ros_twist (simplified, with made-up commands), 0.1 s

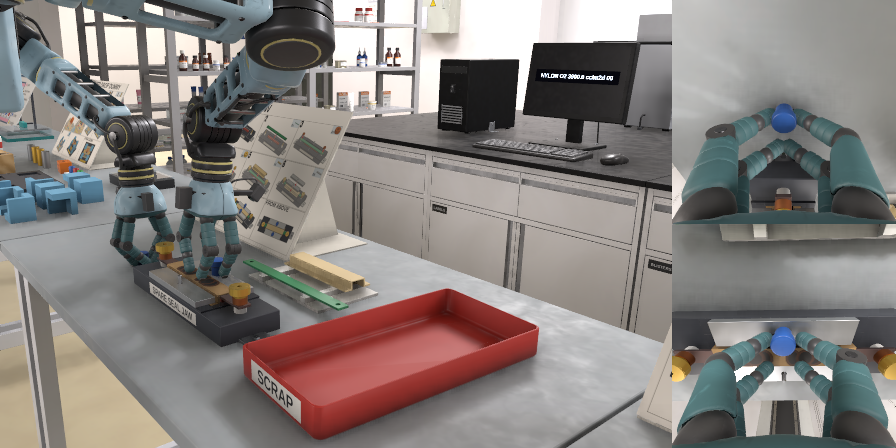R 366 -2 910, -11 0 -99, -1 -100 0, 22, tips 19 -19 131, 19 20 131, -19 20 131, -19 -20 131. L 353 209 867, 0 -10 -99, 100 -1 0, 13, tips 18 15 130, 19 -15 131, -19 -6 127, -19 6 127. Base. Camera -53 -843 1232, 60 75 -27, 78 -62 0

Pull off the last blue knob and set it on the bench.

right_twist: {linear: {x: 0.000, y: 0.000, z: 0.000}, angular: {x: 0.00, y: 0.00, z: 0.00}}
right_gripper: {position: 0.002}
right_thumb: {thumb_x: 0.000, thumb_y: 0.000, thumb_z: 0.000}
right_index: {index_x: 0.000, index_y: -0.010, index_z: -0.014}
right_middle: {middle_x: 0.000, middle_y: -0.010, middle_z: -0.014}
right_ring: {ring_x: 0.000, ring_y: 0.010, ring_z: -0.014}
left_twist: {linear: {x: 0.000, y: 0.000, z: 0.000}, angular: {x: 0.00, y: 0.00, z: 0.00}}
left_gripper: {position: 0.017}
left_thumb: {thumb_x: 0.000, thumb_y: 0.030, thumb_z: 0.001}
left_index: {index_x: 0.000, index_y: -0.018, index_z: 0.000}
left_middle: {middle_x: 0.000, middle_y: -0.028, middle_z: 0.001}
left_ring: {ring_x: 0.000, ring_y: 0.019, ring_z: 0.001}
cmd_vel: {linear: {x: 0.000, y: 0.000}, angular: {z: 0.00}}
